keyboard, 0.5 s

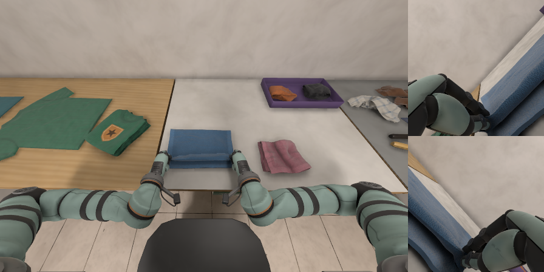R 110 475 237, -6 82 57, -8 -57 82, 0, tips 12 32 105, 19 43 106, 3 41 106. L -135 475 234, 2 82 57, -3 57 -82, 0, tips 13 -33 105, 18 -43 106, 3 -41 105. Base. Head 0 45. Camera 1328, 0 81 58, 100 0 0

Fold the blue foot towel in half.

R> a1 r5 w10 k2 L> r3 w1 k2
